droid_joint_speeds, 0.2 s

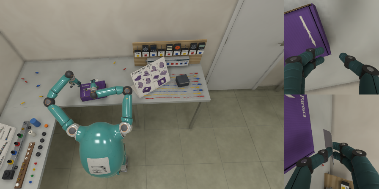R joints 149 42 -79 109 51 -86 91, 572 87 231, 91 21 -37, 36 8 93, 0, tips 0 -4 144, 12 6 147, -12 7 146. L joints 154 75 -96 84 -76 98 118, 589 285 176, 22 10 -97, 16 98 14, 32, tips 0 26 146, 12 -24 147, -12 -23 147. Torso joints 306. Base. Camera -541 -407 1646, 55 1 -83, -4 -100 -4

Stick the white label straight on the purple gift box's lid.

[-0.15, -0.56, -0.18, -0.28, -0.27, -0.23, 0.33, 1.00, 0.000, -0.005, 0.006, 0.000, -0.005, 0.000, 0.000, 0.000, 0.000, 0.00, 0.00, 0.00, 0.01, 0.00, 0.00, 0.00, 0.75, 0.000, 0.000, 0.000, 0.000, 0.000, 0.000, 0.000, 0.000, 0.000, 0.000, 0.000, 0.000, 0.00]
